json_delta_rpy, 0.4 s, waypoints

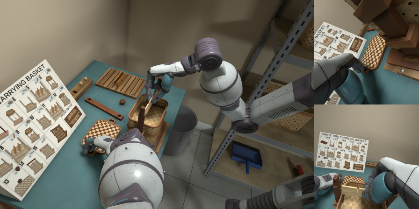R 595 -130 251, 11 33 -94, 97 -26 3, 0, tips 21 49 153, 25 68 155, 9 56 79. L 716 69 26, 20 28 -94, -84 54 -2, 119, tips 21 17 150, 28 -134 151, 5 -134 153. Base. Camera 487 456 795, 10 -71 -69, -95 -28 15

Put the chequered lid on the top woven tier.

{"right": {"position": {"x": 1.2, "y": -0.2, "z": -0.1}, "thumb": {"thumb_x": 1.0, "thumb_y": 8.3, "thumb_z": -2.4}, "index": {"index_x": 1.4, "index_y": -8.9, "index_z": -2.9}, "middle": {"middle_x": 0.0, "middle_y": 0.0, "middle_z": -0.1}}, "left": {"position": {"x": 0.2, "y": 4.0, "z": -3.2}, "rotation": {"roll": 0.7, "pitch": 1.0, "yaw": 0.2}, "thumb": {"thumb_x": 0.1, "thumb_y": -0.1, "thumb_z": 0.1}, "index": {"index_x": 3.2, "index_y": 2.0, "index_z": 1.6}, "middle": {"middle_x": 0.0, "middle_y": 0.3, "middle_z": 0.1}}, "base": {"forward": -0.1, "left": 0.0, "turn_left": 0.0}}
